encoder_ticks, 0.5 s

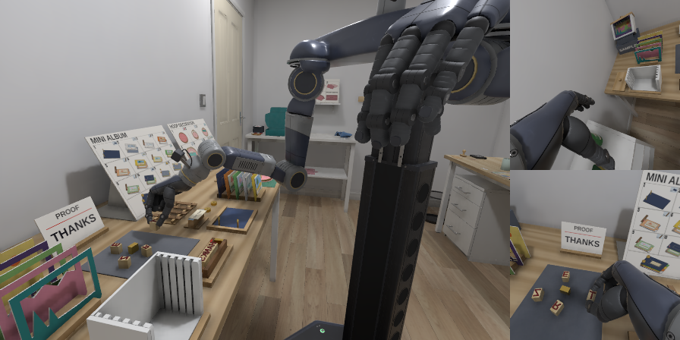R joints 49 10 -45 99 -10 -63 66, 537 -290 62, 40 26 -88, 55 -84 0, 7, tips 15 31 124, 16 62 125, 7 44 67, -10 40 60, -21 40 54. L joints 74 90 -52 123 83 -97 46, 395 262 359, 0 0 -100, -100 0 0, 96, tips 15 12 123, 21 -106 124, 4 -106 125, -13 -107 122, -28 -104 102. Torso joints 633. Base. Camera 666 400 384, -53 -81 -26, -84 55 2
2600,2162,1540,3172,1934,1329,2798,7,15,31,124,16,62,125,7,44,67,-10,40,60,-21,40,54,2889,3067,1454,3452,2990,944,2566,96,15,12,123,21,-106,124,4,-106,125,-13,-107,122,-28,-104,102,633,0,0,2048

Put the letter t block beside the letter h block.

2582,2048,1523,3301,1886,1290,2743,0,17,47,119,18,47,120,7,44,63,-10,41,57,-21,41,52,2889,3067,1454,3452,2990,944,2566,96,15,12,123,21,-106,124,4,-106,125,-13,-107,122,-28,-104,102,633,0,0,2048
